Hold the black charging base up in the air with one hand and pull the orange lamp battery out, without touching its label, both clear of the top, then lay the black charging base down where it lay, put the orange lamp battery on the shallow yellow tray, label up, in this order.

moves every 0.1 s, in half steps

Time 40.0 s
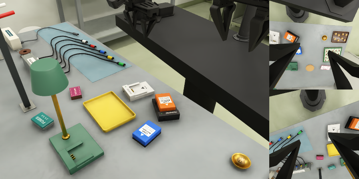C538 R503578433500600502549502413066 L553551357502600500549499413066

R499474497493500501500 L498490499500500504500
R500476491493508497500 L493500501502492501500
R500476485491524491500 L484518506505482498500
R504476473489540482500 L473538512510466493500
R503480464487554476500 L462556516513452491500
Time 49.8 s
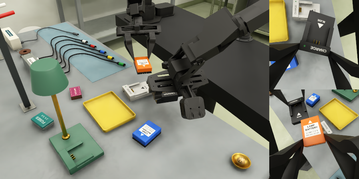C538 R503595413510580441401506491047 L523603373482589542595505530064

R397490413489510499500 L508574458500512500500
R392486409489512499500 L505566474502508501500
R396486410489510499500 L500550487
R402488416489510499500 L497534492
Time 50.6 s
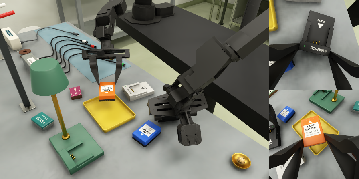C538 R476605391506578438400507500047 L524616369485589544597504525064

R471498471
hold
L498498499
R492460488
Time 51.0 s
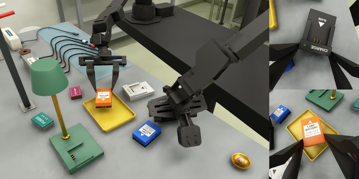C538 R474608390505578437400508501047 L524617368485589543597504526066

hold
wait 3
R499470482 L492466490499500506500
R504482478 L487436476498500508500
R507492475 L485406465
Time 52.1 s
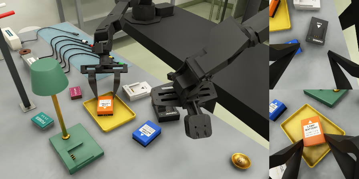C538 R475615388505578438400507501047 L525602362485589544597504525066

R508484488 L494398460
L492426470
L490448482
hold
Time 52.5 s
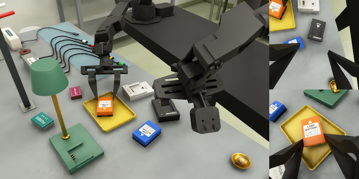C538 R475615387505577436400507501047 L526593357485589544597504525066

hold
R510482493497498501519
hold
R508480493
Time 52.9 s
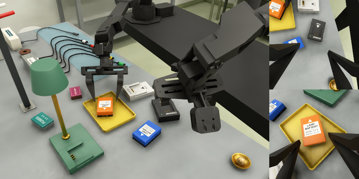C538 R475616387505577437400508501066 L526593357485589544597504525066

hold
R506466492
R498430495490500502500
R493392501486502502500
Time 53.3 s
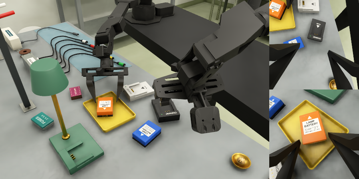C538 R476618388506579438400508501066 L526593357485589544597504525066

R486354511
R479328521
R478330534
R478340543
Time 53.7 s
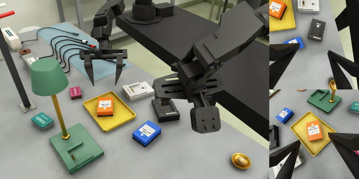C538 R475604392505577436400508501066 L526592357485589544597504525066

R483356541490502502500
R491372533
R494398522
hold
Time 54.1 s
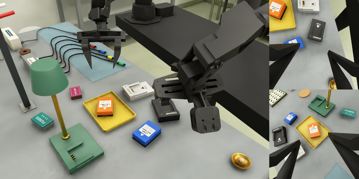C538 R474591398505577436400508501066 L526592357485589544597504525066

hold
hold
hold
hold
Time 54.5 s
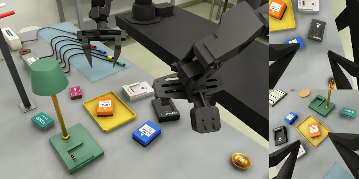C538 R474591399505577436400508501066 L526592357485589544597504525066

hold
hold
hold
hold
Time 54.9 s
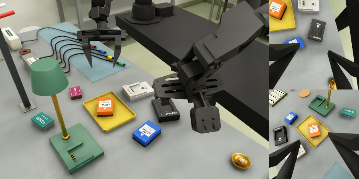C538 R474591399505577436400508501066 L526592357485589544597504525066

hold
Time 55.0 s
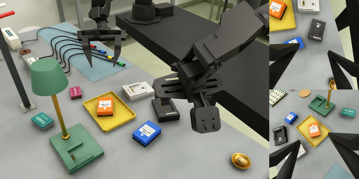C538 R474591399505577436400508501066 L526592357485589544597504525066

hold
hold
hold
hold
hold
hold
hold
hold
hold
hold
hold
hold
hold
hold
hold
hold
hold
hold
hold
hold
hold
hold
hold
hold
hold
hold
hold
hold
hold
hold
hold
hold
hold
hold
hold
hold
hold
hold
hold
hold
hold
hold
hold
hold
hold
hold
hold
hold
hold
hold
hold
hold
hold
R493442497
hold
hold
hold
hold
hold
hold
hold
hold
hold
hold
hold
hold
L489474495498500508500
hold
hold
hold
L489474495
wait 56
L491476496
done
